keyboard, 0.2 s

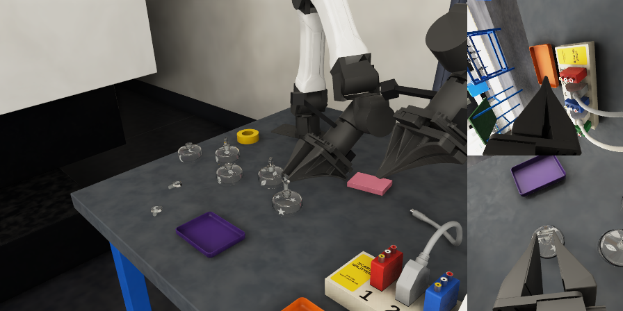R 71 411 769, -69 65 -32, -42 -1 91, 21. L 183 311 568, -64 72 -27, 74 67 7, 0. Camera 1306, -4 43 90, 100 9 0

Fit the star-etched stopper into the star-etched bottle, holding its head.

R> f2 s1 x5
